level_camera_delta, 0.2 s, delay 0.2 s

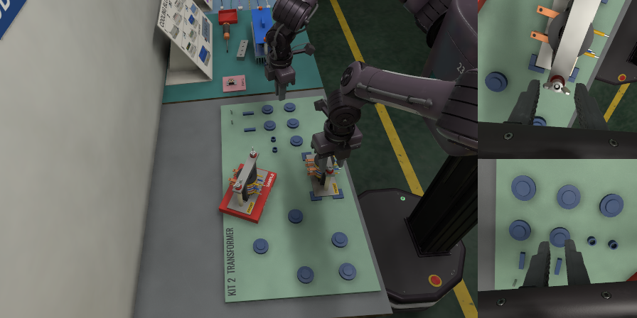R 68 733 818, 0 100 0, 32 0 -95, 16. L 182 739 536, 0 100 0, 96 0 27, 39. Base. Camera 1659, -7 79 61, 100 9 0

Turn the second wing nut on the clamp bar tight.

R500500500 L500500500500401500500
